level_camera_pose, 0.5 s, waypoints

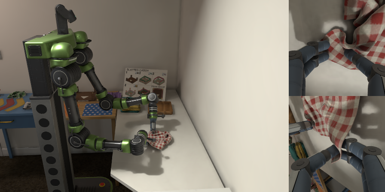R 2 853 1311, 16 67 73, -15 74 -65, 0, tips 0 -3 141, 12 5 144, -12 5 144. L 59 895 1507, 0 100 -2, -1 -2 -100, 25, tips 0 21 146, 12 -20 147, -12 -21 146. Base. Camera 914, 0 38 92, 100 0 0
R501713578516567573485574435000t500500500i500500500m500500500 L515724627500600498499498400025t500500500i500500500m500500500 B500500500

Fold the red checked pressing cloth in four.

Rt500517490i500486492m500486493 L515725627500600498499498400025
